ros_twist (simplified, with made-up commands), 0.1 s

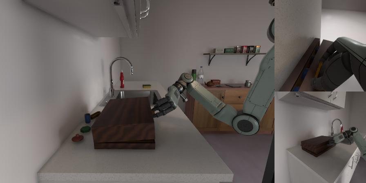R 558 -94 85, 84 2 -55, -2 100 0, 33, tips 19 21 149, 19 91 150, 8 54 76, -13 51 68. Base. Camera 628 582 354, 3 -97 -23, -100 -3 0

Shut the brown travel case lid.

twist: {linear: {x: -0.001, y: -0.001, z: -0.035}, angular: {x: -0.01, y: 0.04, z: 0.00}}
gripper: {position: 0.018}
thumb: {thumb_x: 0.000, thumb_y: 0.000, thumb_z: 0.000}
index: {index_x: 0.000, index_y: 0.000, index_z: 0.000}
middle: {middle_x: 0.000, middle_y: 0.000, middle_z: 0.000}
ring: {ring_x: 0.000, ring_y: 0.000, ring_z: 0.000}
cmd_vel: {linear: {x: 0.000, y: 0.000}, angular: {z: 0.00}}
